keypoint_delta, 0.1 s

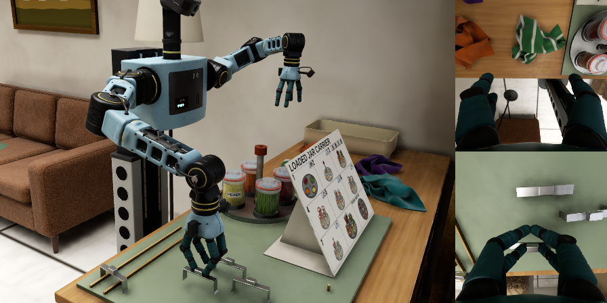R -37 537 822, 0 100 0, 83 0 -55, 0, tips 19 -7 131, 19 6 130, -19 20 131, -19 -15 131. L 245 302 1585, 0 100 0, -52 0 -86, 112, tips 19 66 131, 19 -66 131, -19 -66 131, -19 66 131. Base. Camera 611, 1 31 95, 100 -3 0

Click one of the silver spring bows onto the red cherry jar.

R500505500t500501499i500497498m500495499r500506498 B500500500
